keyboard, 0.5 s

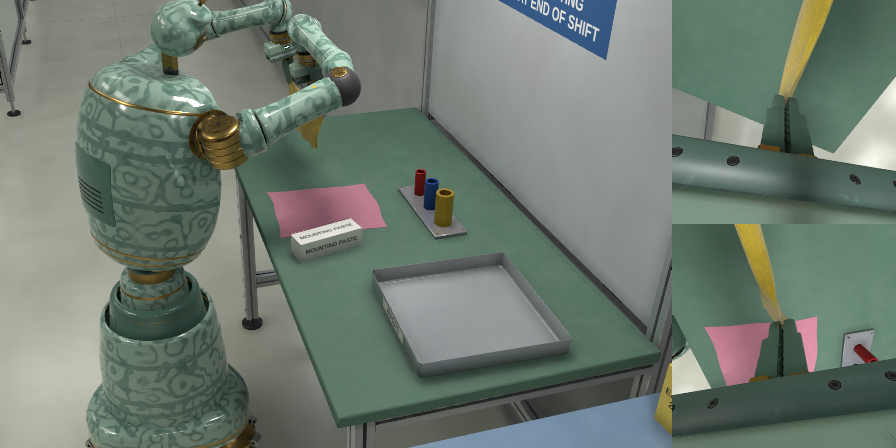R -51 817 2080, 14 99 7, 91 -16 39, 2. L -134 819 2273, 16 98 8, -90 18 -39, 2. Base. Camera 1048, 0 50 86, 100 0 0

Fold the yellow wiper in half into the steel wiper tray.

R> d108 r12 w24 i6 q17 l7 x1 L> d56 r13 s14 i5 q17 l7 x2
